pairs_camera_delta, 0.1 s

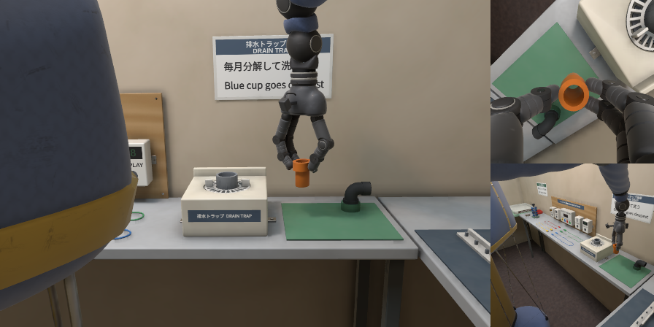R 136 -5 950, 3 97 25, -72 -16 68, 33, tips 0 -28 176, 15 28 177, -15 28 177. Base. Camera 373, -2 -97 -24

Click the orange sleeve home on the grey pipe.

position x=-51 y=-16 z=-2 rotation rx=-0.4 ry=+3.5 rz=+1.5 grip=-15 thumb thumb_x=+0 thumb_y=+11 thumb_z=-3 index index_x=+0 index_y=-9 index_z=-2 middle middle_x=+0 middle_y=-10 middle_z=-2 | base forward=+0 left=+0 turn_left=+0.0
